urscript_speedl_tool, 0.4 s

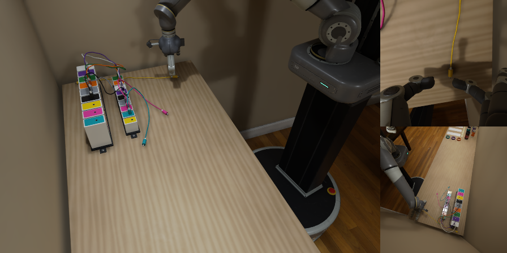R -87 748 1151, 4 100 0, -5 1 100, 36, tips 0 -31 158, 30 123 158, 0 29 160, -30 125 157. Base. Camera 813, 0 70 71, 100 0 0

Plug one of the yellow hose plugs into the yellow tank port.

speedl(in_tool([-0.010, 0.054, 0.067, 0.00, -0.06, -0.01]), a=5)
rq_move(195)
set_thumb([0.000, 0.000, 0.000])
set_index([0.000, 0.000, 0.000])
set_middle([0.000, 0.000, 0.000])
set_ring([0.000, 0.000, 0.000])
set_base([0.000, 0.000, 0.000])
